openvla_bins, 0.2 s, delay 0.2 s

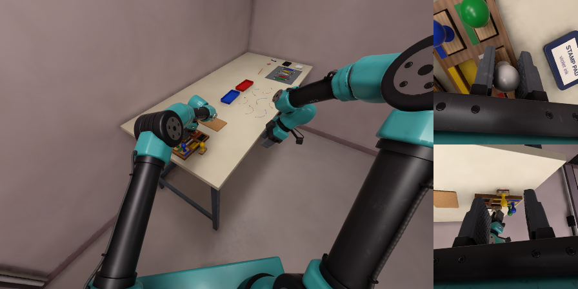R 215 -20 746, -48 55 68, -15 71 -69, 43. L -183 -56 940, -46 75 48, -40 -65 64, 26. Camera 703, 0 -70 -72

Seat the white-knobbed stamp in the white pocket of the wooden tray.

128 128 128 128 128 128 117 128 130 130 129 129 128 33
